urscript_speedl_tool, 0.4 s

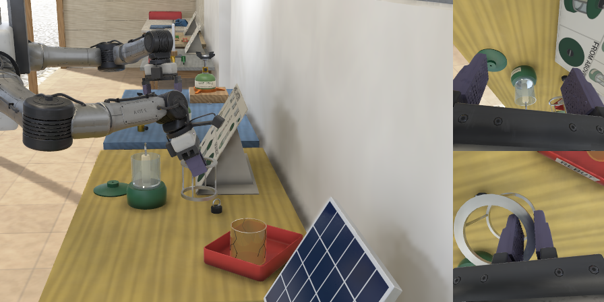R -64 474 1417, 43 90 0, 1 0 -100, 17. L -202 385 1894, 8 99 -14, 96 -11 -25, 94. Base. Camera 643, 0 29 96, 100 -1 0

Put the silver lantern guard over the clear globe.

speedl(in_tool([-0.046, -0.136, -0.191, 0.12, -0.01, -0.24]), a=5) # right
rq_move(254) # right
speedl(in_tool([0.000, 0.000, 0.000, 0.00, 0.00, 0.00]), a=5) # left
rq_move(0) # left
set_base([0.000, 0.000, 0.000])
